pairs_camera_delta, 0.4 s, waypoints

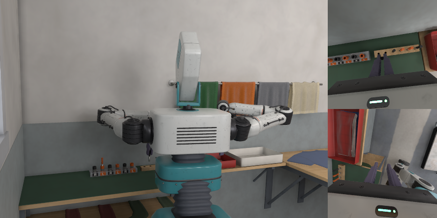R 305 235 1675, -4 96 26, 42 25 -87, 34. L -87 263 1827, -15 87 47, 94 -2 35, 10. Base. Camera 609, 2 -99 -13

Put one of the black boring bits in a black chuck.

R: position x=+0 y=+0 z=+0 | L: position x=-144 y=-4 z=-61 rotation rx=-0.2 ry=-0.1 rz=+0.0 grip=-10 | base forward=+0 left=+0 turn_left=+0.0
